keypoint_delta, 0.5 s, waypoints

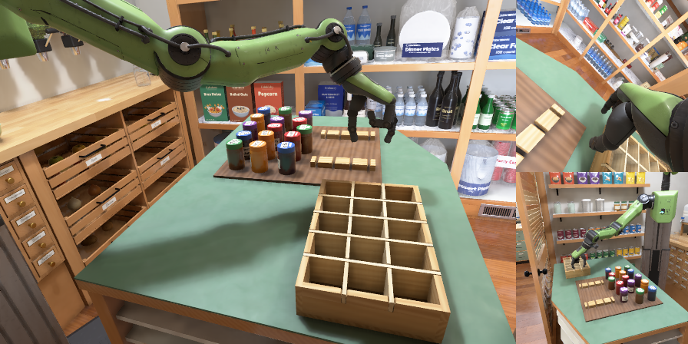R 225 270 650, -5 99 -15, 97 2 -22, 35, tips 15 13 125, 15 81 126, 6 43 74, -10 40 66. Base. Camera 1293, -4 46 89, 100 8 0

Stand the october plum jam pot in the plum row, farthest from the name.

R457504676515494450519499516t500501500i500500500m500500501r500500500 B500500500
